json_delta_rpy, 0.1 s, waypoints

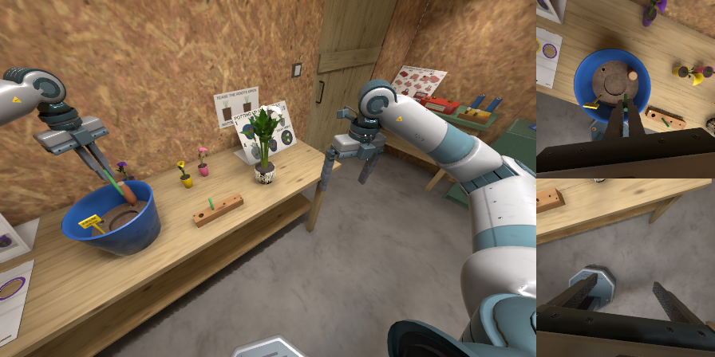R 490 -350 283, 0 0 -100, 0 -100 0, 128. L 679 382 305, 0 -1 -100, 79 -61 0, 10. Base. Camera 138 -19 676, 73 -17 -67, -23 -97 0

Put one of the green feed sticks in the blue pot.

{"right": {"position": {"x": 0.1, "y": -0.7, "z": -0.4}, "rotation": {"roll": -0.1, "pitch": 0.0, "yaw": 0.0}}, "left": {"position": {"x": -8.2, "y": 92.0, "z": 0.1}, "rotation": {"roll": 0.5, "pitch": -0.1, "yaw": 1.5}, "grip": 0.00}, "base": {"forward": -0.1, "left": 0.3, "turn_left": 0.0}}
